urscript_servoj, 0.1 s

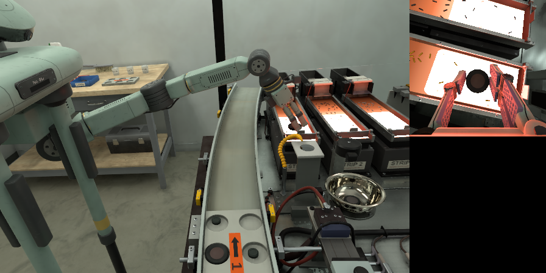R joints 60 102 81 39 95 75 -24, 344 -796 24, 1 -51 -86, -97 -20 11, 44. Torso joints 619. Camera -524 -579 444, 88 10 -47, 7 -99 -9
servoj([1.0543, 1.7854, 1.4096, 0.6751, 1.6632, 1.3084, -0.4127])
rq_move(161)
set_torso([0.619])

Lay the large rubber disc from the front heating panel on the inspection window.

servoj([1.0523, 1.7889, 1.4086, 0.6790, 1.6621, 1.3119, -0.4150])
rq_move(180)
